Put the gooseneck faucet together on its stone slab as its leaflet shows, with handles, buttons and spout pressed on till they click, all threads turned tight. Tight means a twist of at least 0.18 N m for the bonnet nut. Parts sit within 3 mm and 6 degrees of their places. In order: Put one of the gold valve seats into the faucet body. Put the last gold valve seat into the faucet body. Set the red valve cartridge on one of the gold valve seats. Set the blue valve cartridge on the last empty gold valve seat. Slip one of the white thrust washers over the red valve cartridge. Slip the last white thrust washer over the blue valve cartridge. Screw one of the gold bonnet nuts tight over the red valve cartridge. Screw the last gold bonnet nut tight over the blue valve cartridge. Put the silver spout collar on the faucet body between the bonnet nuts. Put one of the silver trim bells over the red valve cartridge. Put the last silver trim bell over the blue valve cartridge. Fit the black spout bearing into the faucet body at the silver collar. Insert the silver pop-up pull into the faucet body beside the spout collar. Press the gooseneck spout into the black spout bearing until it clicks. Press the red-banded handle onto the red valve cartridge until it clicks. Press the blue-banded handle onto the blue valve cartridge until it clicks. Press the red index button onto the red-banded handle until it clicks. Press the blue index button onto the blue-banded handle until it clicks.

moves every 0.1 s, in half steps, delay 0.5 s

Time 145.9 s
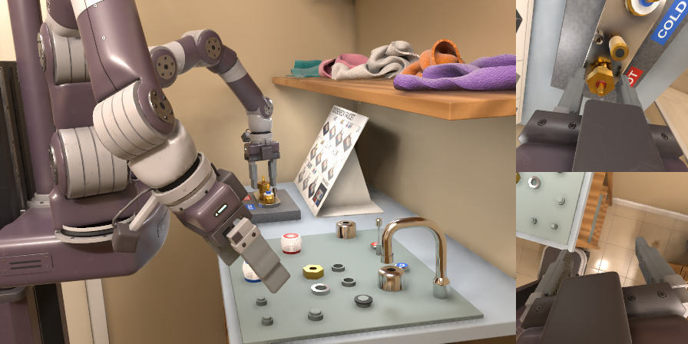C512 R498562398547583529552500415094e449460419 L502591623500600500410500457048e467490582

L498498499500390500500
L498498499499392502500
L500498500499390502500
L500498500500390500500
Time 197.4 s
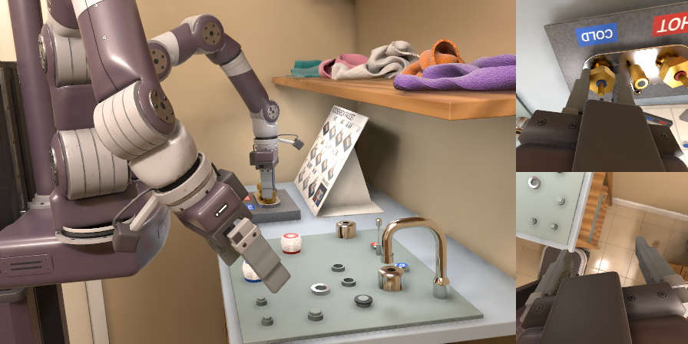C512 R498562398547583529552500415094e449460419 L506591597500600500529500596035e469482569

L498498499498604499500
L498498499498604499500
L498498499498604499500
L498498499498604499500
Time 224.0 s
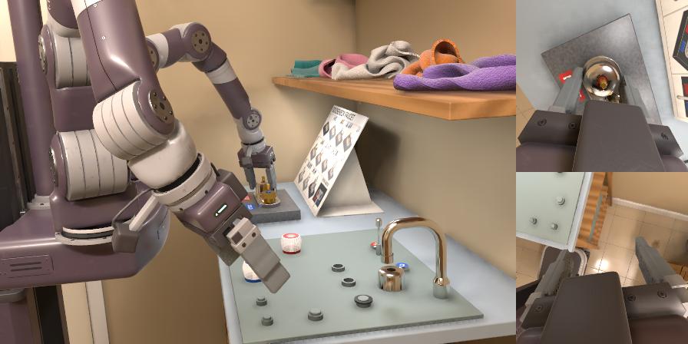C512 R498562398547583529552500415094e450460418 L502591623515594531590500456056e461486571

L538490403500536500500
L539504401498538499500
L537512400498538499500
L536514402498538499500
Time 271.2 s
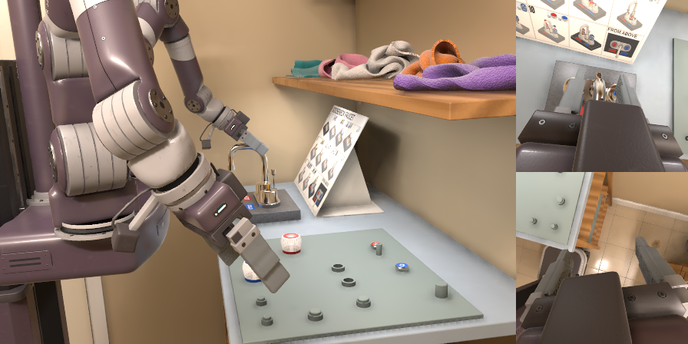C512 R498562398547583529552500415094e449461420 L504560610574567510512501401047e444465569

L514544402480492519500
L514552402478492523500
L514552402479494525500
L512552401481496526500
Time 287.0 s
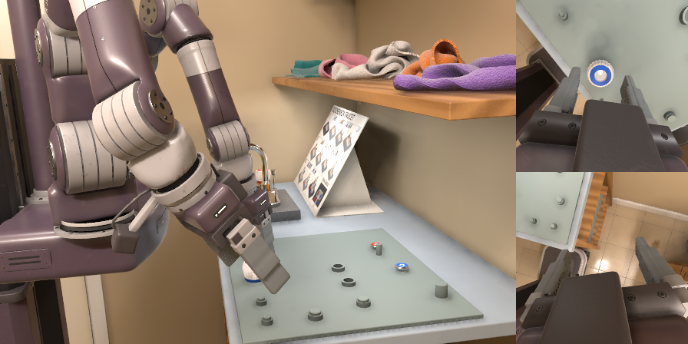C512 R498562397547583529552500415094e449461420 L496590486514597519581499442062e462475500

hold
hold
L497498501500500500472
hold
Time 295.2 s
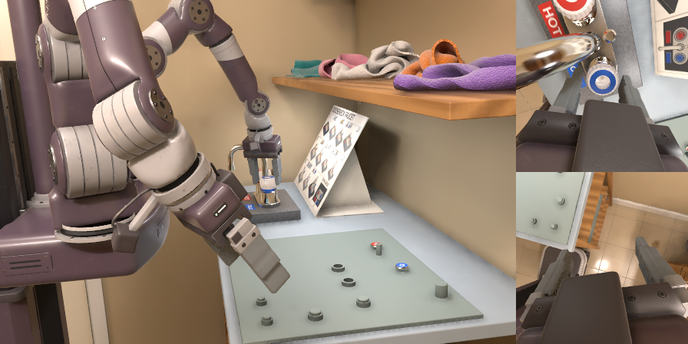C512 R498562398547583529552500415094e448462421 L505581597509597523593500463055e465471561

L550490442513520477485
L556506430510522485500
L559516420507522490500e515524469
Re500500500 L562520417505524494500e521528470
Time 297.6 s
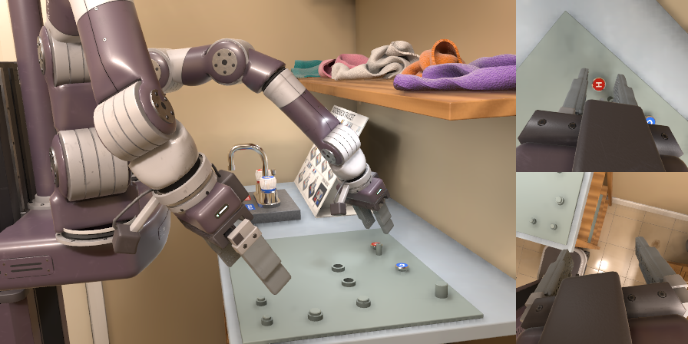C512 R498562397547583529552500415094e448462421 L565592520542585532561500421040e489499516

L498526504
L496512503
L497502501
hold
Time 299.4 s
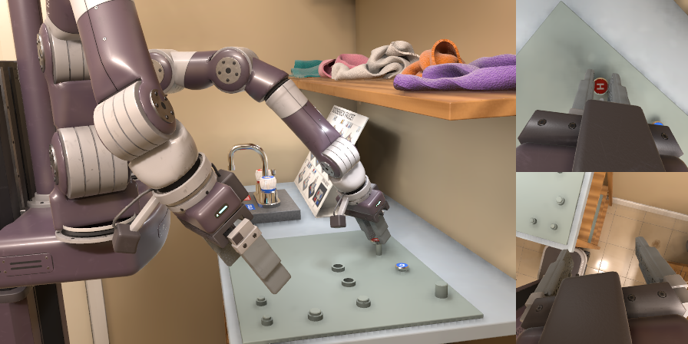C512 R498562397547583529552500415094e448462421 L565596520542585532561500421024e491503516

L423466572503516517500
L422466573501516516500
L425466573499516515500
L425464573498514513500
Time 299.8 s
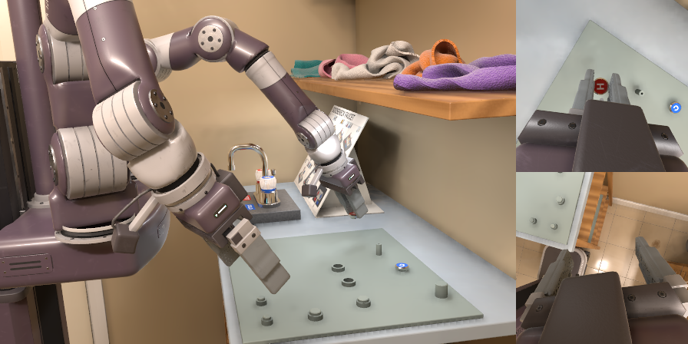C512 R498562398547583529552500415094e448462421 L553584532543586528548505412024e482488523

L427464573497512510500
L432464576497508505500
L438460581497506501500
L446458585499506497500
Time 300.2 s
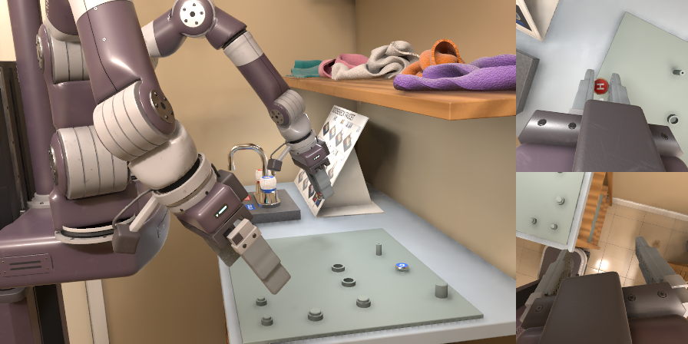C512 R498562397547583529552500415094e448462421 L537577547537590523535510407024e471475533

L455458589500506496500
L464456593504506491500
L468454598506506487500
L474454601509508486500
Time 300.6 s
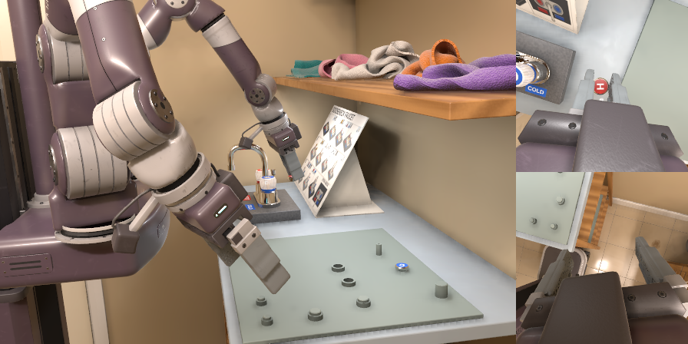C512 R498562398547583529552500415094e448462421 L522569563534592518526510404024e460464541

L480456601511510487500
L484456601512510490500
L484460601512512493500
L482478602510514494500
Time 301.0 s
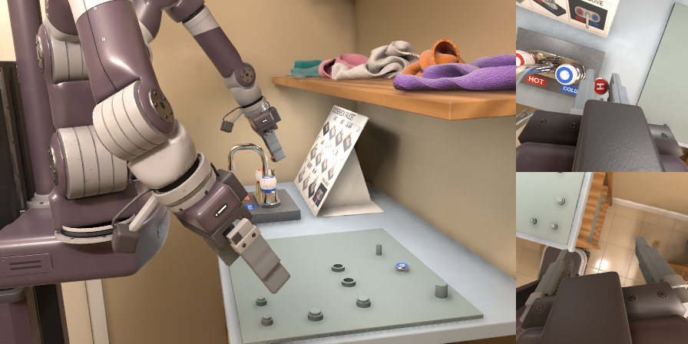C512 R498562398547583529552500415094e448462421 L513560582540590517521509403024e449458547

L482502598504516497500
L487538578496520500500
L490572548488524501500
L494584522484528501500
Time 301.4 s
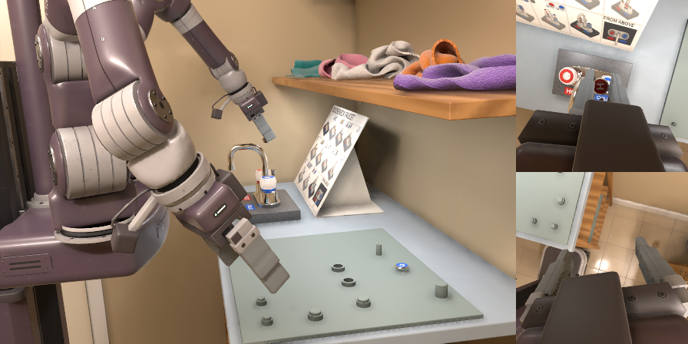C512 R498562398547583529552500415094e448462421 L508549606550584520513516402024e443459553

L496582503484528501500
L498566495487520500500
L498548495489512499500
L499524497496506500500
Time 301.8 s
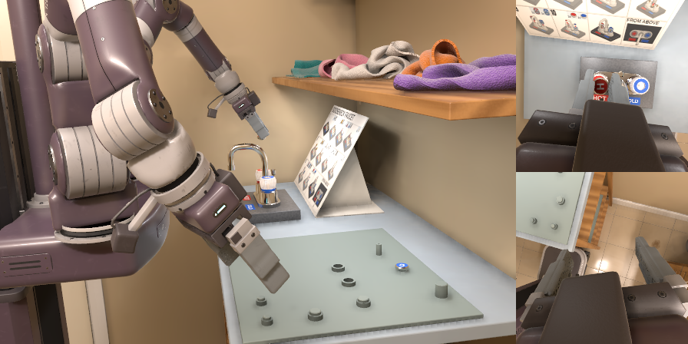C512 R498562398547583529552500415094e448462421 L505556622552585509498512401024e447467569

hold
L499498497
hold
hold
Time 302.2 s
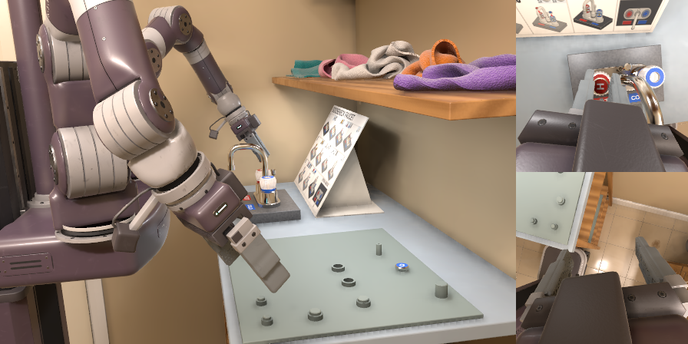C512 R498562398547583529552500415094e448462421 L505570623552585493483502402024e450475579

hold
hold
L499500497
hold
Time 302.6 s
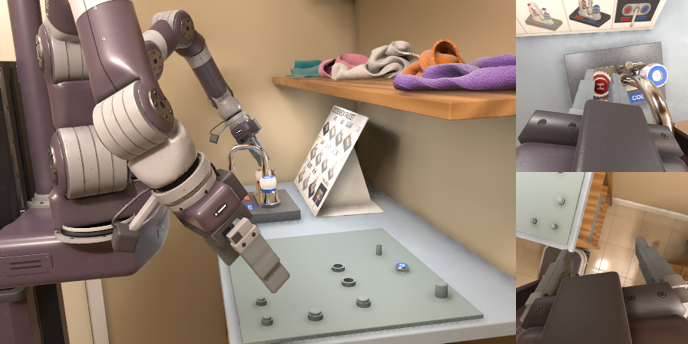C512 R498562398547583529552500415094e448462421 L505572622552585491481501402024e451478582

hold
L500498500
hold
L500500500
L500504500
L498508499
L498516499
L498514499
L500506500
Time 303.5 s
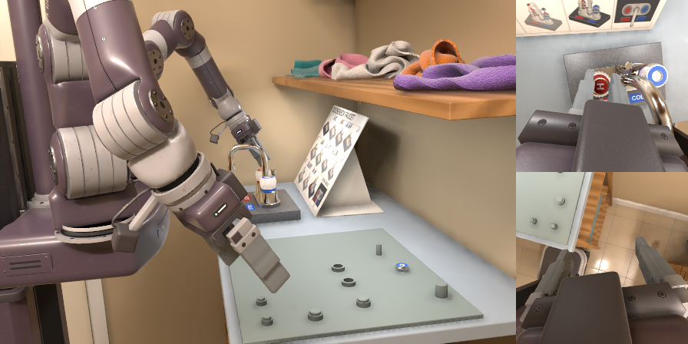C512 R498562398547583529552500415094e448462421 L505572622552585491481501402024e451478582

hold
hold
L498506499
L498514499
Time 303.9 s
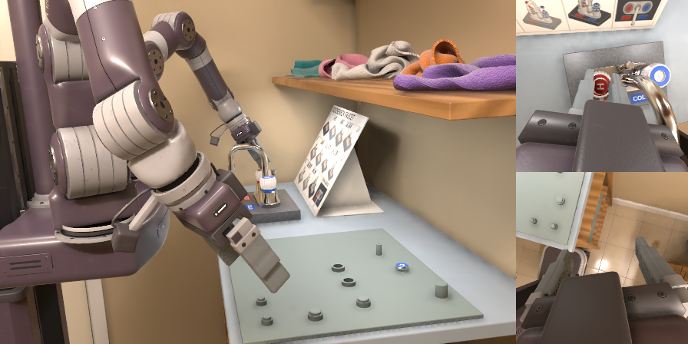C512 R498562398547583529552500415094e448462421 L505575622552585491481501402024e451479583

L498520499
L498526499
Re500502500 L498526499e509508513
hold
hold
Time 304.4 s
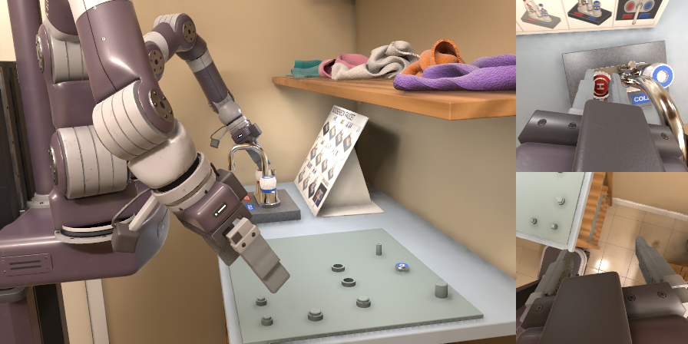C512 R498562398547583529552500415094e448462421 L505576622552585491481501402024e452480583

hold
L498510499
L498496499
L498494499
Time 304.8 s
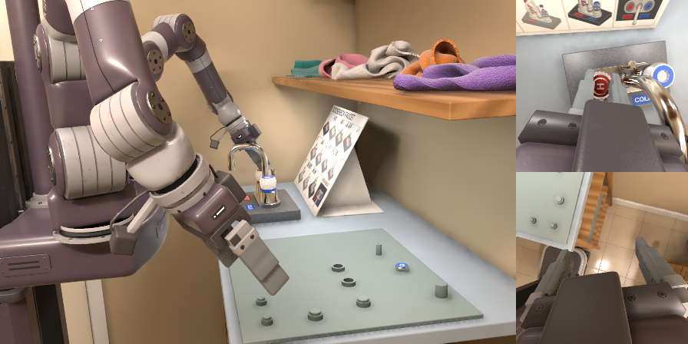C512 R497562397547583529552500415094e448462421 L505576622553585492481502402024e452480584

L498492499
hold
hold
L498492499500500500510
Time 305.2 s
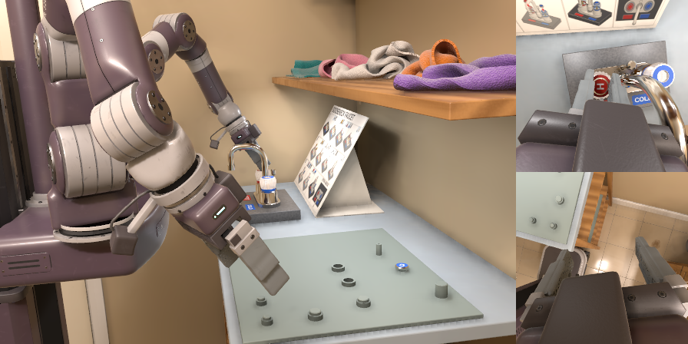C512 R498563397547583529552500415094e448462421 L505576622553585492481502402024e452479584

L498492499500500500508
L496492498
L498470499498494504500
L498440499497488507500
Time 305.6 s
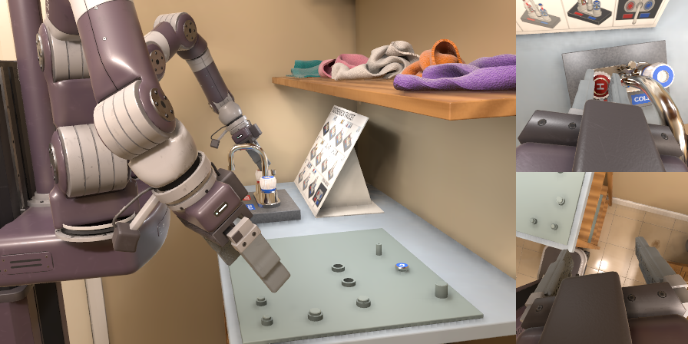C512 R498562398547583529552500415094e448462421 L505576622552585491481501402024e452479584

L499416493495482511500
L501404485494478513500
L507410463493480514500
L515430441496486513508
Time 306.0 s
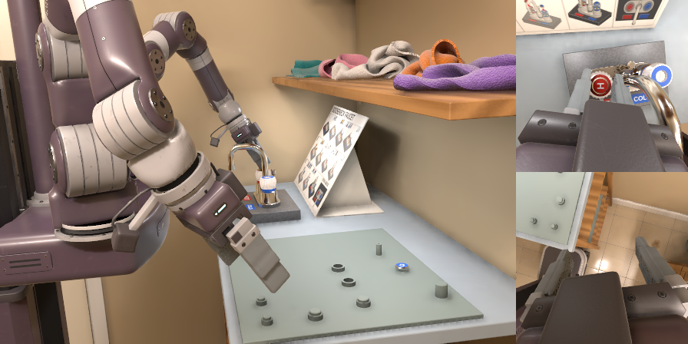C512 R498562398547583529552500415094e448462421 L505574622551585491482501402032e451477582

L524462418497490512500
L527492404497494512500
L527514402498496513500
L527528404499496511500
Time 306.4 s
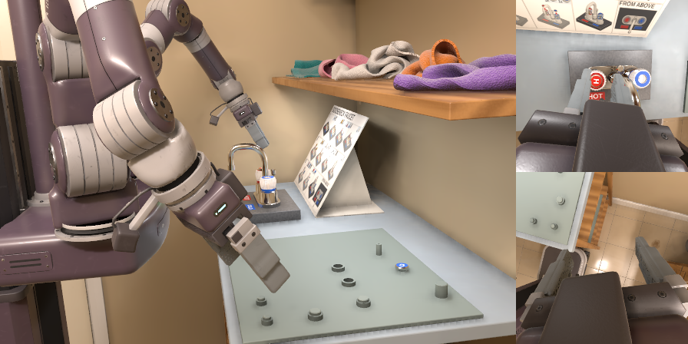C512 R498562398547583529552500415094e448462421 L505558621546588495494497400032e449469574

L527532402500498509500
L527532402501500507500
L527532404504500506500
L527532404505500504500
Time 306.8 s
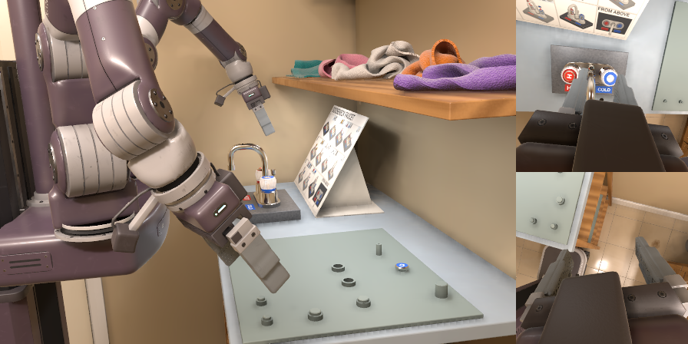C512 R498562398547583529552500415094e448462421 L510549602537593497504495400040e449461559

L528532405503502504500
L528532405504502502500
L528532405504502500500
L530532406504502497500
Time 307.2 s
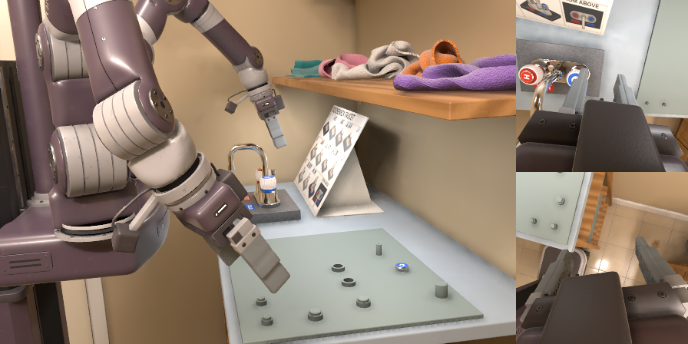C512 R498562398547583529552500415094e448462421 L516555584532595499506496400040e452460553

L530532406504500495500
L529532403504500495500
L531530404503500495500
L530532406502498492500
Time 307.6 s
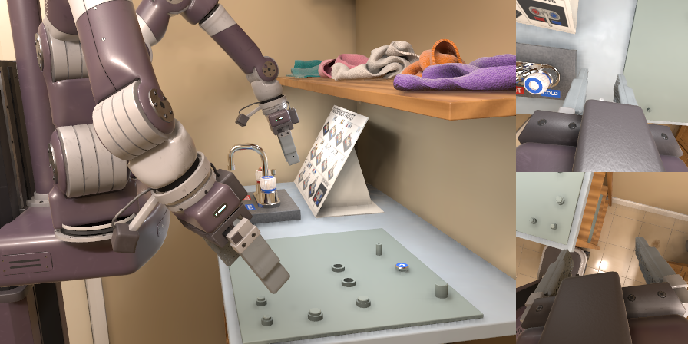C512 R498562398547583529552500415094e448462421 L522562563529596502506501400040e457461545

L530532406502496492500
L530532406501496494500
L532532407502496492500
L536532407500494491500
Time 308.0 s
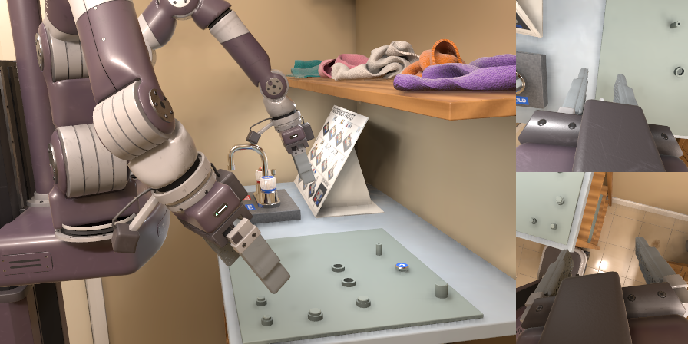C512 R498562398547583529552500415094e448462421 L530569542531595507506505400040e464465536

L544530410498490490500
L552528416499486488500
L564526427499482488500
L576524439498478486500
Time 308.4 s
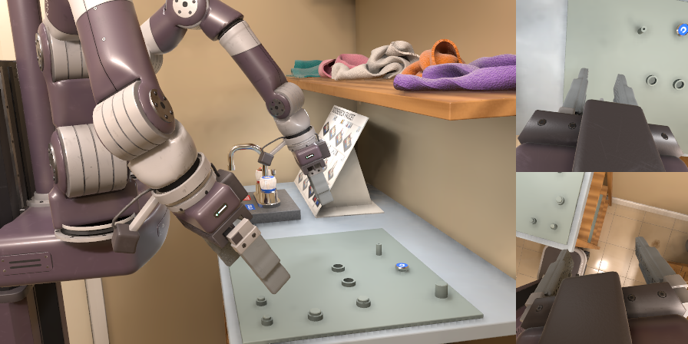C512 R498562397547583529552500415094e448462421 L538577519535593510510507401040e472474522

L585522452498474486500
L588522465496472485500
L570526480495476487500
L543528490498484490500
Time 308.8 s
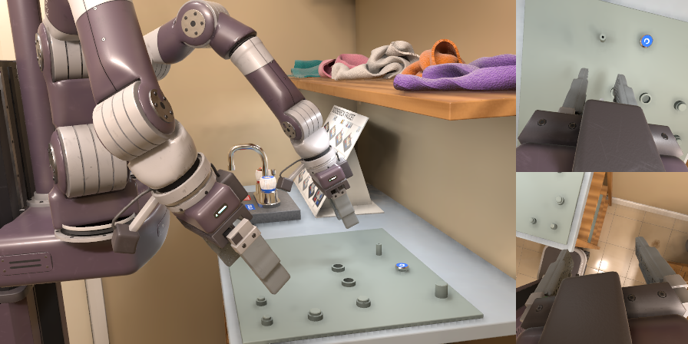C512 R498562397547583529552500415094e448462421 L548583499541590514519506402040e480486510

L520518496499492493500
hold
hold
hold
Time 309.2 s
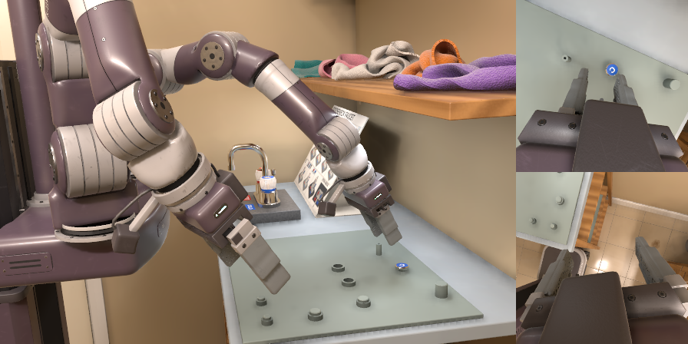C512 R498562397547583529552500415094e448462421 L565588490545587520537503407040e487499504

hold
hold
L498498504
L498498504
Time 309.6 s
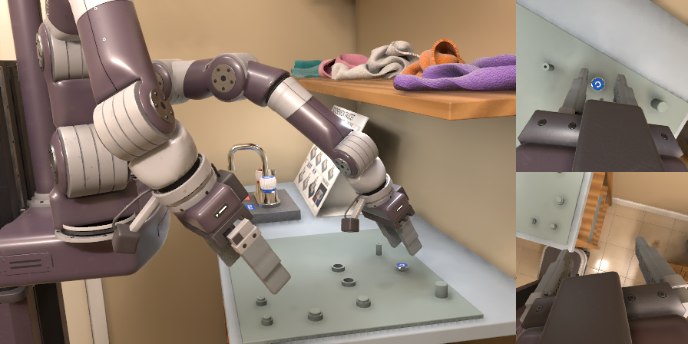C512 R498562397547583529552500415094e448462421 L571592488547585523544500410040e491506502

hold
hold
L497520501
L496542503
L496540503
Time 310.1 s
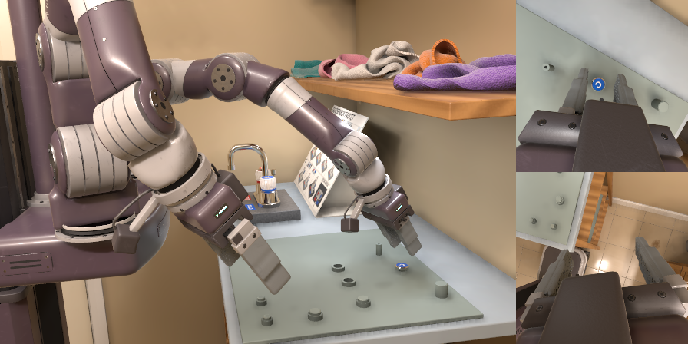C512 R498562397547583529552500415094e448462421 L571592489548585523544500410040e491506502

L499526502
L497512501
hold
hold
hold
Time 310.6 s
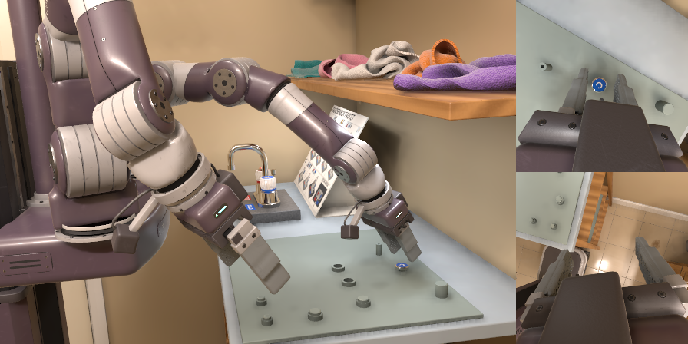C512 R498562397547583529552500415094e448462421 L571596489547585523544500410040e491510502

L499498502500500500472
hold
hold
hold
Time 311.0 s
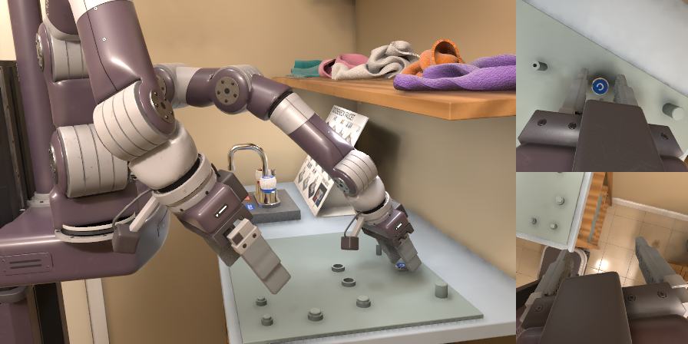C512 R498562397547583529552500415094e448462421 L571600489548585523544500410040e492512501

hold
hold
L497470501
L494446508
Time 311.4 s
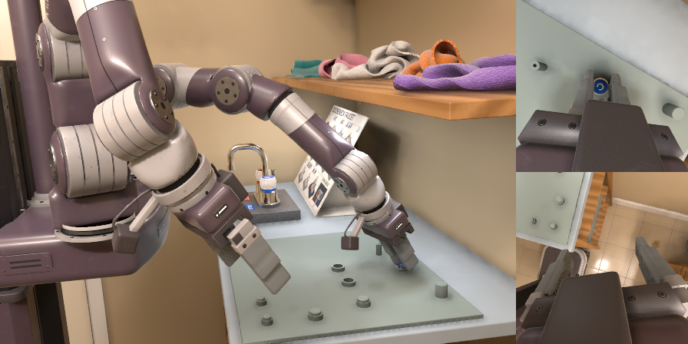C512 R498562397547583529552500415094e448462421 L571600489547585523544500410025e492512501

L475444537499504502500
L457454570500506504500
L448464588499506506500
L447472590499504506500
L447478590500502504500
L447480592500502504500
